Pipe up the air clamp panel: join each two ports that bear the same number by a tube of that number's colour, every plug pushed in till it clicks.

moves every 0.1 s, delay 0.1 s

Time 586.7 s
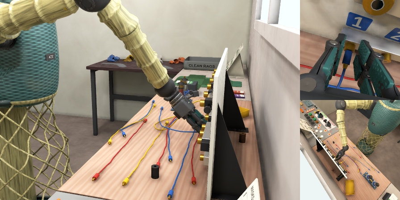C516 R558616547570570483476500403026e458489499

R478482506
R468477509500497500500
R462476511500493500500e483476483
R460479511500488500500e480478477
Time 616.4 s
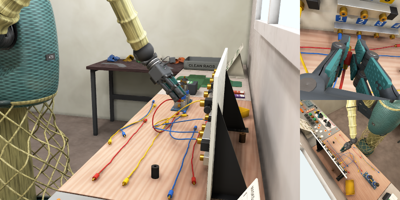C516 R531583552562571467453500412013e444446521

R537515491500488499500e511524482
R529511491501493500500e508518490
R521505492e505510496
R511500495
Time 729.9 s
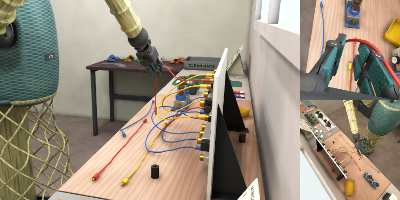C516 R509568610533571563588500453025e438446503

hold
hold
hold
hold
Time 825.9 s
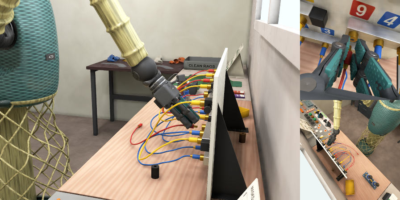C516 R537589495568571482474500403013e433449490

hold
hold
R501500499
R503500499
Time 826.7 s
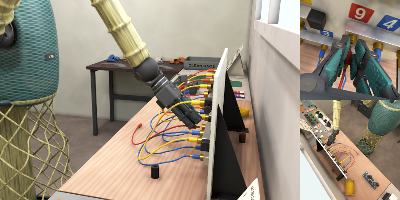C516 R539590494568571482475500403013e433450490

R507500499
R507499499
R508499498
R511500497
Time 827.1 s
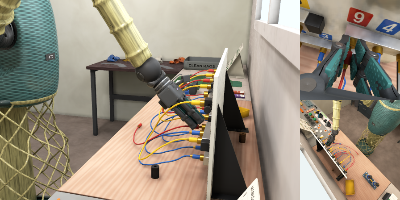C516 R541589493569571482474500403013e434450490

R513500496
R514500496
R517500495
R519500494
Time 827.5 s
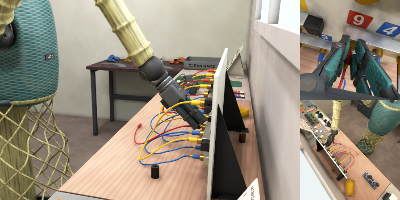C516 R542589493567572483475501403013e436450493

R519501494
hold
hold
R510500497
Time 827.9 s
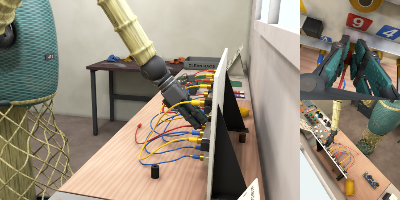C516 R544589493566573483475501403013e437450495

R505500499
R501500500
R499500501
R499500502
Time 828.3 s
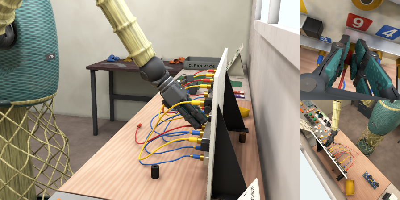C516 R544589493568571482475500403013e436450493

hold
hold
R499500501500500500513
R499500501
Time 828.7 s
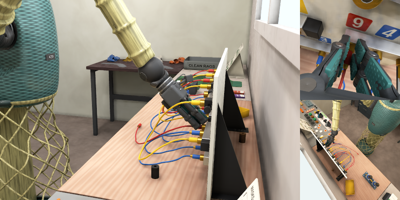C516 R544589493569570482474500403013e435451492

hold
hold
R495495502
R486487505
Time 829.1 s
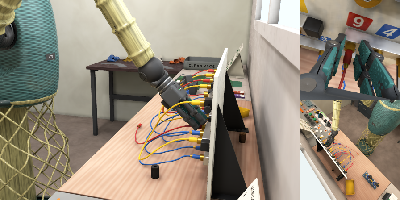C516 R543589493569570482474500403026e435451492

R475479509500498500500
R464475514500495500500
R458476517500491500500
R457479518500485500500e457484467
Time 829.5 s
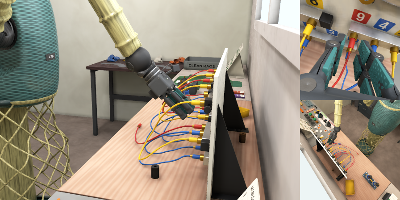C516 R530580498570570485480500402026e427442490

R458482520500482500500e455490461
R459484523500481500500e456493465
R461487528500480501500e461497470
R463491534500480501500e469500474
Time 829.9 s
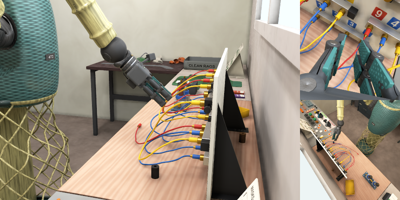C516 R512572507571570504506500400026e408436476

R467496539500481500500e478504479
R472501542501481500500e487509482
R476505544501480501500e496512485
R479507546500480501500e504514488
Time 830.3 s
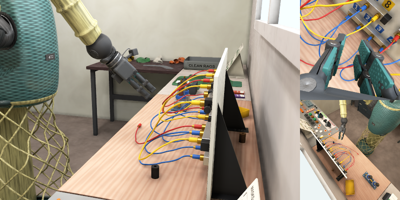C516 R498571524567570524534500406026e398437467

R481509547500481500500e509517490
R483510548501481500500
R483511548501480500500
R483512548500480500500
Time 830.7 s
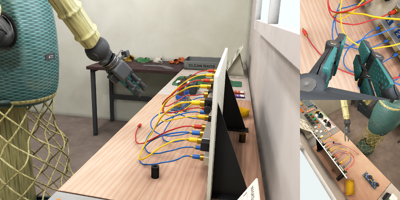C516 R490575545557570542559500419026e402443463

R485515547500481500500
R488519546500481500500
R492525543501480500500
R496531540501480501500
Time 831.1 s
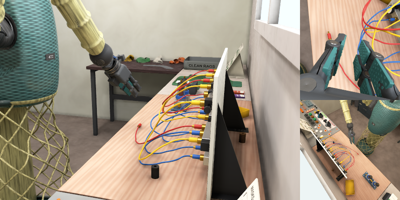C516 R484582565543571556580499440026e413451465

R500536536500481501500
R504539533500481500500
R507541529501482500500
R509541524501484500500
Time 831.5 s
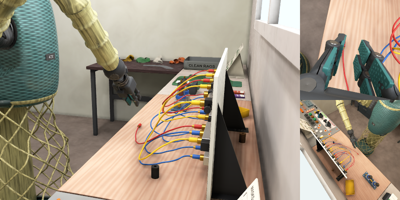C516 R484598581525571566594500465026e429470466

R508537519500488499500
R506529515500494499500
R504517511
R502507505
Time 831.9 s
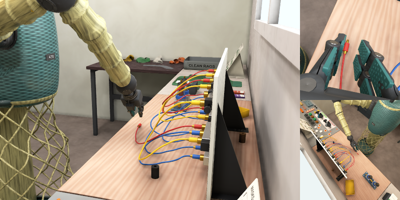C516 R487613588515571569598500479026e440489469

hold
hold
hold
R501507509
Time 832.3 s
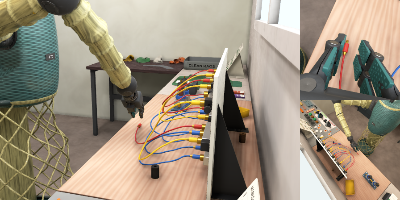C516 R488614589515571569598500479026e441491470

R502514517
R503520521500500501500
R503522521
R501522515
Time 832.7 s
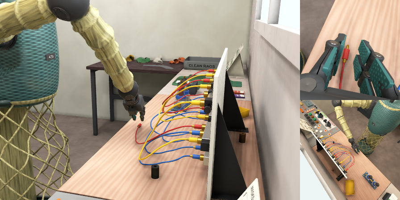C516 R489621596514571569598500479026e446495475

R500520508
R500515504
R500511502
R501505500
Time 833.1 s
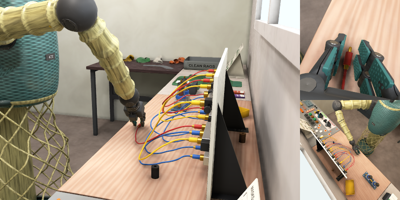C516 R489628599514571569598500479026e451503479

hold
R500501500500500500474
hold
hold
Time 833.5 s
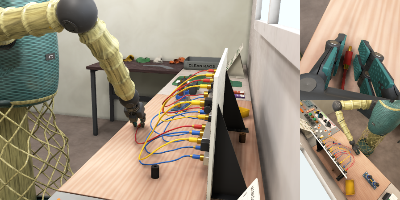C516 R489629599515571569598500479026e451504479

hold
hold
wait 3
R499489498
R499476495500501500500
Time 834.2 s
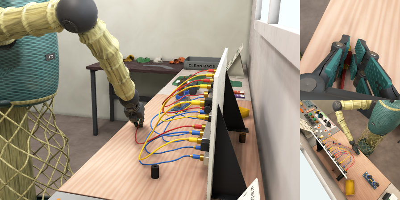C516 R489629599515571569598500479013e451504479

R497466485500504500500
R494463476500507500500
R492463469500512500500
R492465466500516501500
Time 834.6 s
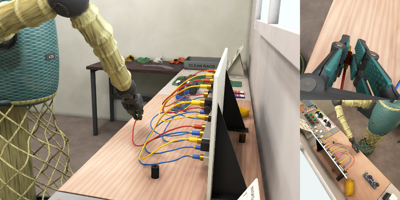C516 R488616593519571568596500473013e445490475

R495467465500517501500
R497468464500518500500e469461487
R501470462500518500500e468463488
R506471461499518500500e469463492
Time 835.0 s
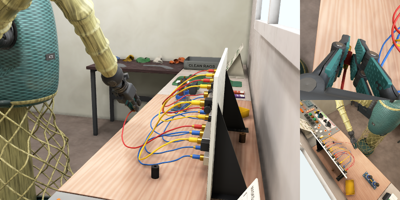C516 R485601577536570561586500449013e431471468

R511472462499518500500e472465497
R515473462500518500500e474466500
R518475462500517500500e477468504
R520476462499518501500e480470508
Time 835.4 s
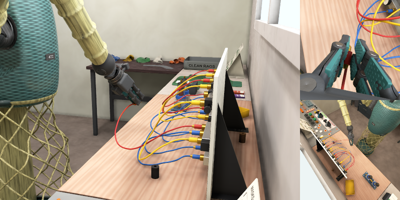C516 R488590562550570551571500430013e418457465

R523477462499518501500e483470512
R523477463500518500500e486471515
R523477463500518500500e488471518
R524477463499518500500e491471522
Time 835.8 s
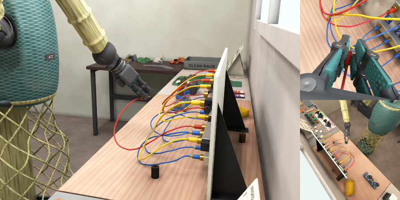C516 R497579545561571536550501414013e409444468

R524477462499519500500e493472525
R523477462499519500500
R524477463499518500500
R524477463499518500500
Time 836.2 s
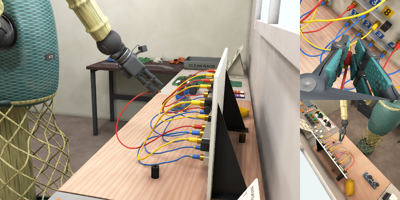C516 R507569528569570518525501403013e405433477

R525478463499519500500
R526481463499518500500
R529487464499518500500
R532495467499518500500
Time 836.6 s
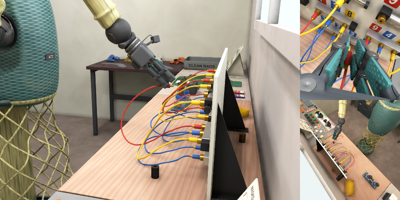C516 R519558509571571496494501400013e406423492

R534508477499514500500
R533518487499509500500e535517520
R527516492e527517509
R520508495500501500500
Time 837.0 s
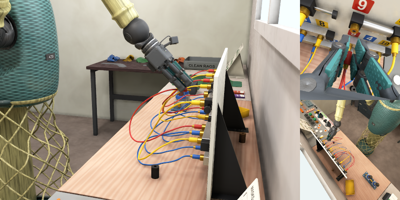C516 R533560498568571481474500403013e419425507

R510501498
hold
hold
hold
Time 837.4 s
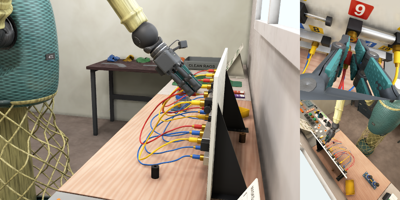C516 R538562497568571481473500404013e423428508

hold
hold
R502499501
R504499500
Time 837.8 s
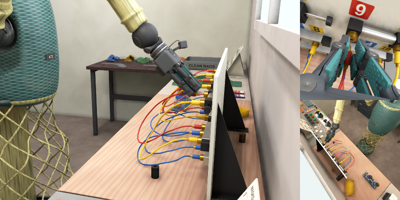C516 R538562497568571481473500404013e423428508

R504499499
R504498499
R505498498
R507499498
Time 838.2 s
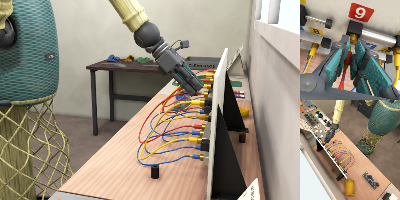C516 R539562497568571481473500404013e424428509

R507500498
R507500498
R508499499
R511500498
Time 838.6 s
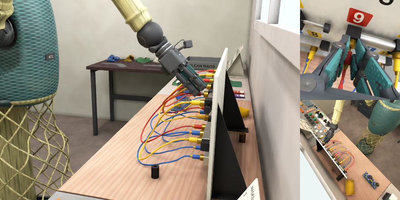C516 R542561496568571481473500404013e426429511

R513500497
R514500497
R517500496
R519500495
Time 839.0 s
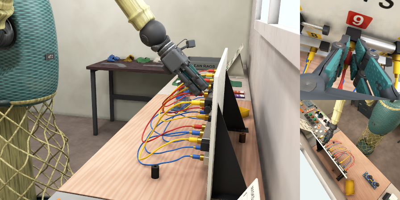C516 R543561495566573482473500404013e428429515

R519501495
hold
hold
hold
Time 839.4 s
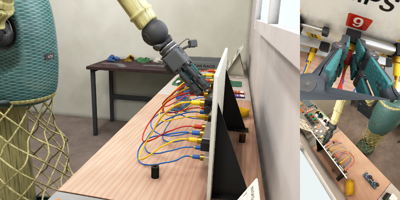C516 R544561495565574482473500404013e429429518

R510500498
R505500500
R501500501
R499500502
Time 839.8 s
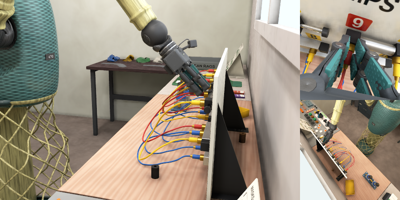C516 R545561495566573481473500404013e428429515

R498500502500500498500
hold
R499499502
hold
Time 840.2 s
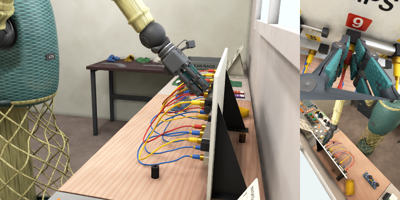C516 R544561495569570480473500404013e427429511

R500499501500500500500
hold
hold
hold
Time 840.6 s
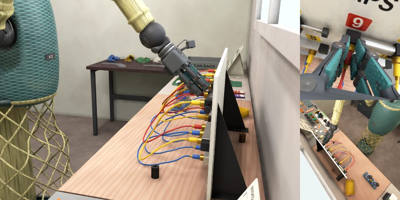C516 R544561495569570480473500404013e427430512

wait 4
R500499500500500500513
hold
hold
hold
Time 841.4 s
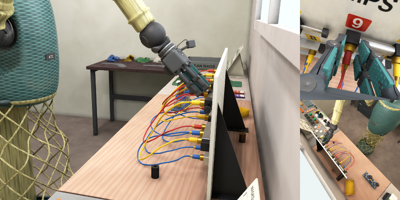C516 R544561495568570480473500404026e427429512

hold
R494495503
R485488505
R475480508
R467475510
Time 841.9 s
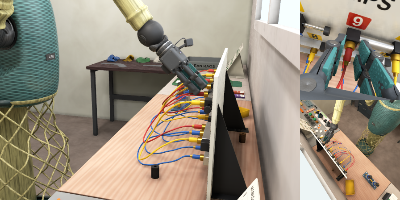C516 R543560496568570480473500404026e424427512

R461474510
R458476511500500501540
R457478512500500501540
R457479512500500500540
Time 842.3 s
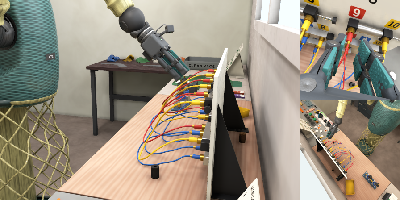C516 R527549500569570480472500404026e409415515

R458480511500500500540e460479502
R460482510500500501540e462481505
R467485509501500501532e468484509
R476489508e476488510
